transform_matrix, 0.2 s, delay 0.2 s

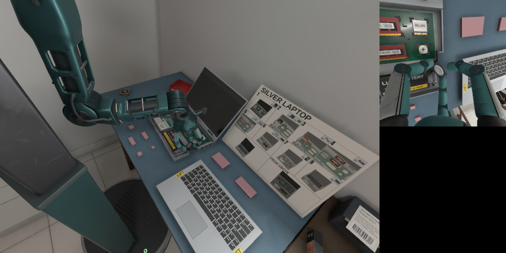R 267 -226 853, -3 -34 -94, -86 -47 19, 38, tips 0 -31 153, 16 9 149, -27 16 153. Base. Camera -140 -401 1419, 63 29 -72, 49 -87 8
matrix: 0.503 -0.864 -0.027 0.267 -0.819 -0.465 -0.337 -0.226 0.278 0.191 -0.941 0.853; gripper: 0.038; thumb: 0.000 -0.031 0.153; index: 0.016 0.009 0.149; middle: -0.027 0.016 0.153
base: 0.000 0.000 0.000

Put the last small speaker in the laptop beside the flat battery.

matrix: 0.441 -0.896 -0.045 0.260 -0.861 -0.409 -0.303 -0.224 0.253 0.173 -0.952 0.854; gripper: 0.023; thumb: 0.000 -0.021 0.150; middle: -0.016 0.009 0.148
